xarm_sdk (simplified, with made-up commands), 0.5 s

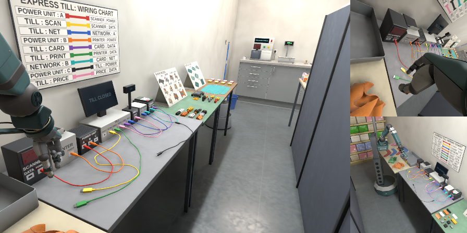R 421 -391 983, -20 0 -98, 79 -59 -16, 22, tips 16 22 125, 15 73 125, 6 44 74. Base. Camera -150 -241 1343, 63 -69 -36, -73 -68 5
arm.set_servo_cartesian([421.1, -390.6, 983.5, -170.8, 6.6, 54.4])
arm.set_gripper_position(192)
arm.move_thumb(15.6, 21.5, 124.5)
arm.move_index(15.3, 72.6, 125.4)
arm.move_middle(6.5, 43.9, 74.1)
base.move(0.0, 0.0, 0.0)

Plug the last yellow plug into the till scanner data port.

arm.set_servo_cartesian([462.3, -448.4, 915.0, -176.3, 7.6, 52.3])
arm.set_gripper_position(0)
arm.move_thumb(17.6, 47.4, 116.9)
arm.move_index(19.3, 45.6, 117.3)
arm.move_middle(6.5, 43.4, 71.8)
